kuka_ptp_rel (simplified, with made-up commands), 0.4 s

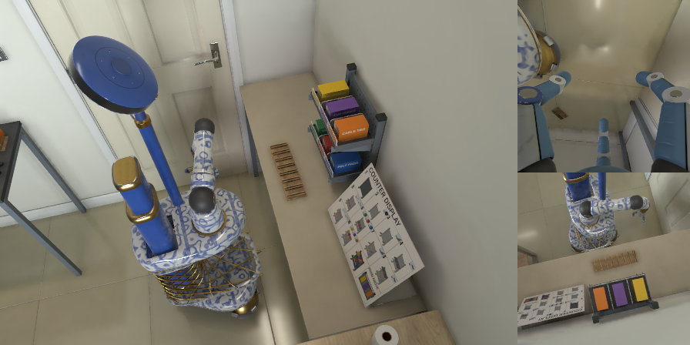R joints -71 69 18 94 -46 24 58, 94 463 422, 0 1 -100, 45 89 1, 104, tips 0 -60 147, 51 30 147, -52 30 147. Torso joints 310. Base. Camera 117 -980 2217, 12 60 -79, 95 -29 -8

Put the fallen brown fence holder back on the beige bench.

PTP_REL {A1 0.08, A2 -0.58, A3 0.12, A4 0.52, A5 0.05, A6 0.08, A7 0.06}
GRIP(104.4)
SET_torso({t1 -36.8})
